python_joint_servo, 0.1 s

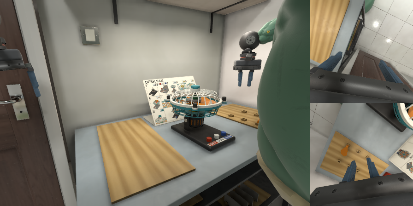R joints 121 62 -138 116 -86 66 -102, 666 -404 1021, 0 0 -100, 51 86 0, 32. L joints 1 91 -8 123 94 -82 55, 546 526 1063, -3 -11 -99, -40 91 -9, 110. Torso joints 771. Base. Camera 66 250 1139, 93 -26 -26, -28 -96 -3
right.servo_j([2.108, 1.089, -2.415, 2.021, -1.507, 1.145, -1.784])
right.gripper.move(0.032)
left.servo_j([0.021, 1.597, -0.134, 2.140, 1.637, -1.425, 0.965])
left.gripper.move(0.110)
torso.move(0.771)
base.move(0.000, 0.000, 0.000)

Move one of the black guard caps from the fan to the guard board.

right.servo_j([2.114, 1.090, -2.414, 2.023, -1.503, 1.151, -1.786])
left.servo_j([0.118, 1.543, -0.214, 2.154, 1.628, -1.451, 1.058])
torso.move(0.767)
